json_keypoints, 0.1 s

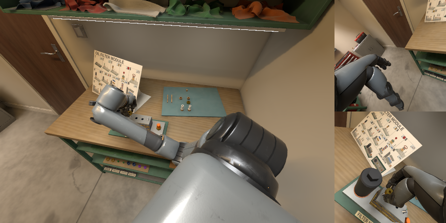R 535 -246 145, 0 0 -100, 60 -80 0, 17, tips 17 28 123, 25 61 125, 6 62 125, -13 41 61. L 542 273 254, 0 0 -100, -100 0 0, 96, tips 17 13 122, 29 -106 123, 6 -107 125, -18 -107 121. Base. Head -48 48. Camera 103 -58 624, 45 -50 -74, -74 -67 0
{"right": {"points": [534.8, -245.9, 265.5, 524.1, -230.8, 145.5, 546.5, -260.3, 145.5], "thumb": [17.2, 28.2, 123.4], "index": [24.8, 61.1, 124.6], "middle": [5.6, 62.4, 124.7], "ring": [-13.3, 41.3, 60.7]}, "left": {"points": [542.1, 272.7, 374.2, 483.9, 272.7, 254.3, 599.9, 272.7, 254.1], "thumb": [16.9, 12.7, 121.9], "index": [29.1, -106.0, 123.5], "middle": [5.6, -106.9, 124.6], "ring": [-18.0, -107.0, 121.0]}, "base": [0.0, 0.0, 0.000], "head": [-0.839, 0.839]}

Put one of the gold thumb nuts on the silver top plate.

{"right": {"points": [535.6, -246.6, 263.3, 529.5, -237.5, 143.3, 542.8, -255.1, 143.4], "thumb": [17.7, 35.7, 121.9], "index": [24.8, 57.8, 123.6], "middle": [5.6, 57.4, 122.7], "ring": [-13.3, 42.4, 57.7]}, "left": {"points": [541.7, 272.5, 374.4, 483.6, 272.5, 254.4, 599.6, 272.5, 254.3]}}
